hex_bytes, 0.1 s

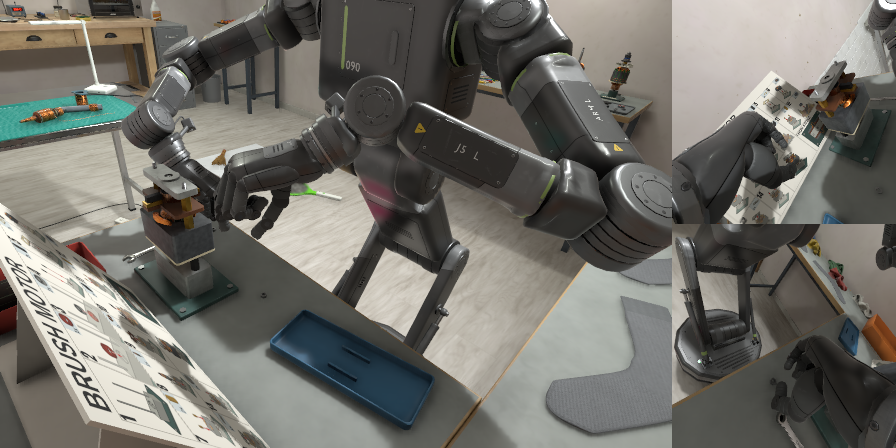R -230 456 734, 0 100 0, 97 0 -24, 10, tips 17 29 106, 18 65 107, 6 43 74, -10 40 66, -21 39 60. L -105 286 452, -30 95 -6, 93 31 18, 15, tips 15 -26 124, 15 -68 125, 7 -44 74, -10 -40 66, -21 -39 60. Base. Camera 1303, 3 52 85, 100 -6 0

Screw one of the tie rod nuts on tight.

80080184D800800800E54800800800800800800800800800800800800800800800800800800800800800D88800800800800800800800800800800800800800800800800800800
